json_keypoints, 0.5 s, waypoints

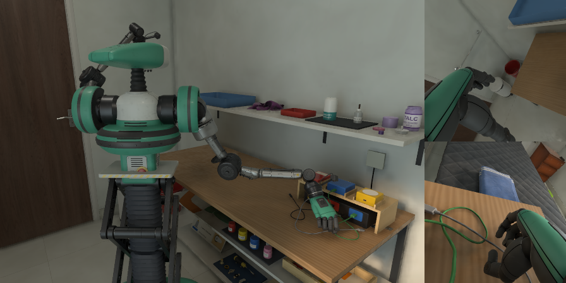R -136 -754 15, 3 -16 -99, -98 -19 0, 12, tips 17 28 106, 17 67 108, 6 43 74, -10 40 66, -21 39 60. L 484 77 625, 0 0 -100, -100 0 0, 96, tips 15 12 123, 21 -106 124, 4 -106 125, -13 -107 122, -28 -104 102. Base. Camera -1097 -319 636, 97 2 -26, 2 -100 -1
{"right": {"points": [-139.1, -734.7, 133.9, -120.2, -750.9, 15.4, -151.9, -756.9, 15.6], "thumb": [17.4, 27.5, 106.3], "index": [17.3, 66.5, 107.7], "middle": [6.5, 43.2, 74.0], "ring": [-9.6, 40.1, 65.9], "little": [-21.1, 39.2, 59.5]}, "left": {"points": [484.7, 76.7, 745.3, 426.2, 76.8, 625.5, 542.2, 76.8, 625.0], "thumb": [15.0, 12.0, 123.1], "index": [21.1, -105.7, 124.2], "middle": [4.0, -106.2, 125.3], "ring": [-12.5, -106.9, 121.5], "little": [-28.1, -104.4, 102.2]}, "base": [0.0, 0.0, 0.000]}

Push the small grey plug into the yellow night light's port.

{"right": {"points": [-139.6, -734.4, 121.9, -120.3, -750.5, 3.4, -152.6, -756.7, 3.5], "thumb": [17.3, 27.5, 106.0], "index": [17.4, 66.2, 107.7], "middle": [6.5, 43.4, 73.8], "ring": [-9.6, 40.3, 65.4], "little": [-20.9, 39.1, 59.5]}, "left": {"points": [483.8, 77.0, 745.6, 425.9, 76.9, 625.6, 541.9, 76.9, 625.6]}, "base": [-0.1, 0.1, 0.000]}
